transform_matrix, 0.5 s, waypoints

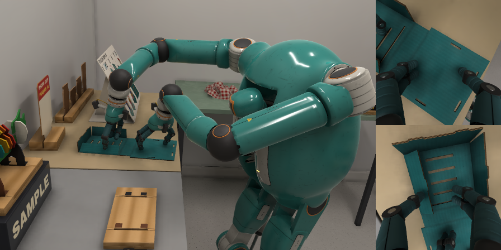R 509 -284 34, 13 -20 -97, -57 -82 10, 53, tips 0 -36 147, 12 35 147, -12 34 146. L 361 -242 22, 8 -44 -89, -100 -7 -5, 79, tips 0 49 146, 12 -47 147, -12 -48 147. Base. Camera 714 786 528, -40 -84 -37, -91 40 7
right matrix: 0.815 -0.566 0.125 0.509 -0.537 -0.819 -0.205 -0.284 0.218 0.100 -0.971 0.034; gripper: 0.053; thumb: 0.000 -0.036 0.147; index: 0.012 0.035 0.147; middle: -0.012 0.034 0.146
left matrix: 0.038 -0.996 0.079 0.361 -0.896 -0.069 -0.439 -0.242 0.443 -0.054 -0.895 0.022; gripper: 0.079; thumb: 0.000 0.049 0.146; index: 0.012 -0.047 0.147; middle: -0.012 -0.048 0.147
base: 0.000 0.000 0.000

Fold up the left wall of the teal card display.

right matrix: 0.799 -0.581 0.152 0.525 -0.563 -0.813 -0.147 -0.242 0.209 0.032 -0.977 0.039; gripper: 0.055; thumb: 0.000 -0.037 0.146; middle: -0.012 0.034 0.147
left matrix: 0.043 -0.995 0.090 0.362 -0.903 -0.077 -0.423 -0.242 0.428 -0.063 -0.901 0.003; gripper: 0.084; thumb: 0.000 0.053 0.146; index: 0.012 -0.048 0.147; middle: -0.012 -0.049 0.148
